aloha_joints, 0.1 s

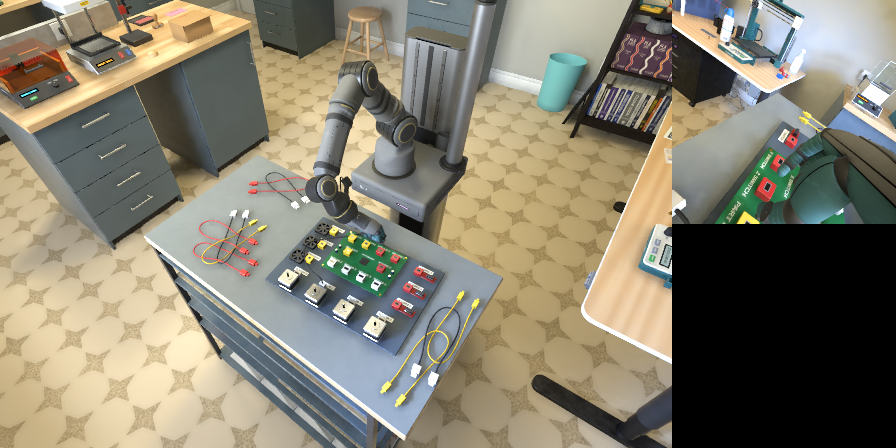R joints 19 30 32 97 26 69 -89, 410 157 930, -28 0 -96, -6 100 2, 19, tips 13 17 105, 13 62 106, 5 36 62. Torso joints 510. Base. Camera 1009 553 1758, -51 -45 -73, -62 78 -5
[0.328, 0.531, 0.563, 1.693, 0.453, 1.200, -1.558, 0.24, 0.013, 0.017, 0.105, 0.013, 0.062, 0.106, 0.005, 0.036, 0.062, 0.510, 0.000, 0.000, 0.000]

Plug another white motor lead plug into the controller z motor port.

[0.333, 0.526, 0.562, 1.695, 0.456, 1.210, -1.553, 0.25, 0.013, 0.016, 0.105, 0.013, 0.062, 0.106, 0.005, 0.037, 0.062, 0.510, 0.000, 0.000, 0.000]
